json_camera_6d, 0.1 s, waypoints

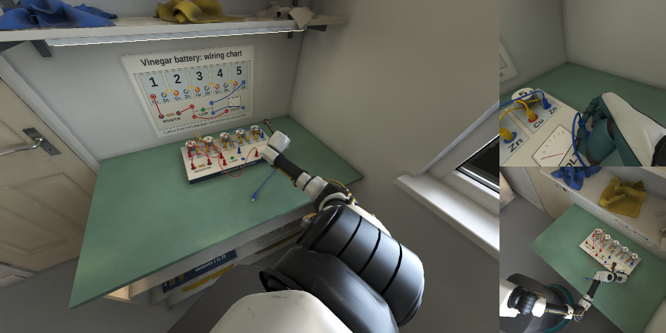R 121 -115 903, -37 25 89, 77 -45 45, 2, tips 18 34 107, 19 57 108, 6 45 64, -10 43 57, -22 42 51. Base. Head -45 45. Camera 1483, 1 -70 -72
{"arm": {"position": [0.121, -0.115, 0.903], "rotation": [-0.517, -0.855, 0.022, 0.770, -0.454, 0.448], "gripper": 0.002, "thumb": [0.018, 0.034, 0.107], "index": [0.019, 0.057, 0.108], "middle": [0.006, 0.045, 0.064], "ring": [-0.010, 0.043, 0.057], "little": [-0.022, 0.042, 0.051]}, "base": [0.000, 0.000, 0.000], "head": [-0.783, 0.785]}

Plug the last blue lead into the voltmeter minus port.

{"arm": {"position": [0.125, -0.108, 0.906], "rotation": [-0.517, -0.855, 0.022, 0.770, -0.454, 0.448], "gripper": 0.000, "thumb": [0.018, 0.039, 0.104], "index": [0.019, 0.053, 0.106], "middle": [0.006, 0.045, 0.063], "ring": [-0.011, 0.043, 0.056], "little": [-0.022, 0.042, 0.052]}, "base": [0.000, 0.000, 0.000], "head": [-0.792, 0.785]}
